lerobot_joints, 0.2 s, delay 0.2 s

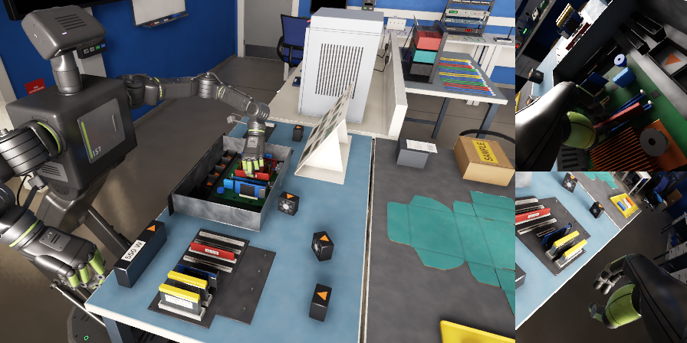R joints 113 104 -94 126 92 -71 7, 350 -403 193, 1 0 -100, 96 26 1, 21, tips 15 28 124, 23 65 125, 6 64 125, -10 40 66, -22 39 59. L joints 73 61 -78 93 110 -65 -66, 477 257 58, 12 5 -99, -3 100 4, 1, tips 14 -39 124, 24 -54 125, 6 -56 125, -10 -43 56, -22 -42 51. Torso joints 419. Base. Camera 789 -716 745, -24 80 -56, 95 30 3
{"right_j1.pos": 113.0, "right_j2.pos": 104.4, "right_j3.pos": -93.7, "right_j4.pos": 125.6, "right_j5.pos": 91.6, "right_j6.pos": -71.0, "right_j7.pos": 7.2, "right_grip.pos": 22, "right_thumb_x.pos": 15.2, "right_thumb_y.pos": 28.5, "right_thumb_z.pos": 124.1, "right_index_x.pos": 23.4, "right_index_y.pos": 64.7, "right_index_z.pos": 125.2, "right_middle_x.pos": 6.0, "right_middle_y.pos": 64.4, "right_middle_z.pos": 124.8, "right_ring_x.pos": -9.8, "right_ring_y.pos": 40.3, "right_ring_z.pos": 65.9, "right_little_x.pos": -21.6, "right_little_y.pos": 39.4, "right_little_z.pos": 59.1, "left_j1.pos": 73.4, "left_j2.pos": 61.2, "left_j3.pos": -78.0, "left_j4.pos": 93.1, "left_j5.pos": 109.8, "left_j6.pos": -65.0, "left_j7.pos": -66.3, "left_grip.pos": 1, "left_thumb_x.pos": 14.2, "left_thumb_y.pos": -39.1, "left_thumb_z.pos": 124.0, "left_index_x.pos": 23.8, "left_index_y.pos": -54.3, "left_index_z.pos": 125.4, "left_middle_x.pos": 6.1, "left_middle_y.pos": -55.6, "left_middle_z.pos": 125.1, "left_ring_x.pos": -9.8, "left_ring_y.pos": -43.1, "left_ring_z.pos": 56.2, "left_little_x.pos": -22.0, "left_little_y.pos": -42.3, "left_little_z.pos": 50.9, "t1.pos": 418.9, "forward.pos": 0.0, "left.pos": 0.0, "turn_left.pos": 0.0}

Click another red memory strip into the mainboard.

{"right_j1.pos": 113.0, "right_j2.pos": 104.4, "right_j3.pos": -93.7, "right_j4.pos": 125.6, "right_j5.pos": 91.6, "right_j6.pos": -71.0, "right_j7.pos": 7.2, "right_grip.pos": 22, "right_thumb_x.pos": 15.2, "right_thumb_y.pos": 28.0, "right_thumb_z.pos": 124.2, "right_index_x.pos": 23.4, "right_index_y.pos": 65.6, "right_index_z.pos": 125.3, "right_middle_x.pos": 5.5, "right_middle_y.pos": 65.2, "right_middle_z.pos": 124.8, "right_ring_x.pos": -9.8, "right_ring_y.pos": 40.7, "right_ring_z.pos": 65.8, "right_little_x.pos": -21.4, "right_little_y.pos": 39.4, "right_little_z.pos": 59.1, "left_j1.pos": 72.9, "left_j2.pos": 61.9, "left_j3.pos": -78.1, "left_j4.pos": 94.2, "left_j5.pos": 109.7, "left_j6.pos": -64.9, "left_j7.pos": -65.8, "left_grip.pos": 0, "left_thumb_x.pos": 15.9, "left_thumb_y.pos": -55.0, "left_thumb_z.pos": 118.0, "left_index_x.pos": 22.1, "left_index_y.pos": -45.1, "left_index_z.pos": 121.7, "left_middle_x.pos": 5.8, "left_middle_y.pos": -48.7, "left_middle_z.pos": 121.5, "left_ring_x.pos": -9.9, "left_ring_y.pos": -43.3, "left_ring_z.pos": 56.1, "left_little_x.pos": -21.4, "left_little_y.pos": -41.5, "left_little_z.pos": 51.5, "t1.pos": 418.9, "forward.pos": 0.0, "left.pos": 0.1, "turn_left.pos": 0.0}
